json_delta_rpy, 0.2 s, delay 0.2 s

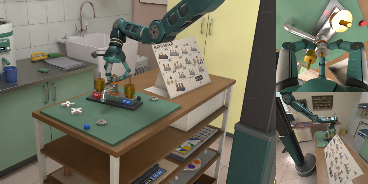R 583 15 121, 0 0 -100, 39 -92 0, 36, tips 0 -26 137, 23 13 136, -23 13 136. Base. Camera -417 900 568, 65 -68 -35, -71 -70 4

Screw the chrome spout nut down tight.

{"arm": {"grip": 0.13, "thumb": {"thumb_x": 0.0, "thumb_y": 5.8, "thumb_z": -2.7}, "index": {"index_x": -5.6, "index_y": -3.7, "index_z": -3.4}, "middle": {"middle_x": 6.4, "middle_y": -3.9, "middle_z": -3.9}}}
